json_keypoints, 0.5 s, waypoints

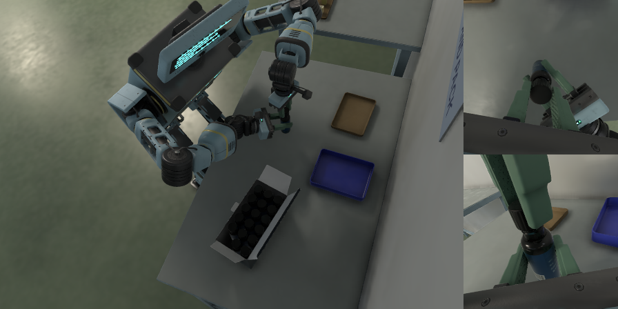R 481 102 915, 55 79 -26, 82 -57 -1, 36. L 478 96 982, 1 0 -100, 0 -100 0, 29. Base. Camera 991 -537 2136, -41 29 -86, 75 65 -14
{"right": {"points": [415.5, 6.9, 946.9, 458.1, 118.1, 915.3, 504.1, 86.4, 915.0]}, "left": {"points": [476.5, 96.0, 1101.7, 477.5, 71.9, 981.6, 477.6, 120.8, 981.8]}, "base": [0.0, 0.0, 0.000]}

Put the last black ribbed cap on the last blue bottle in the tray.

{"right": {"points": [415.5, 6.9, 947.6, 459.3, 117.2, 915.9, 503.0, 87.0, 915.5]}, "left": {"points": [476.8, 96.3, 1089.7, 477.8, 73.8, 969.6, 477.9, 119.4, 969.8]}, "base": [0.0, -0.1, 0.000]}
